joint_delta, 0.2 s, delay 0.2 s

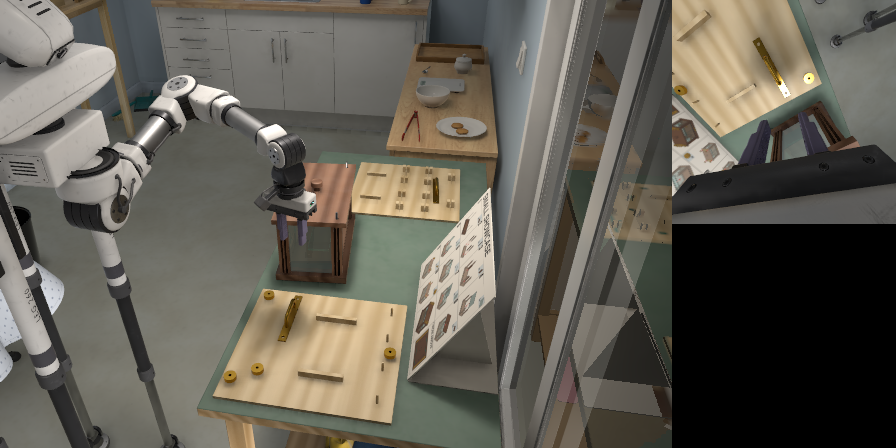R joints -84 108 87 121 73 83 -110, 620 149 210, 0 0 -100, -96 29 0, 40. Torso joints 649. Base. Camera 927 -917 965, -16 82 -55, 98 18 -1

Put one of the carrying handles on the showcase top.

R577488592550567420240500 T499 B500500500
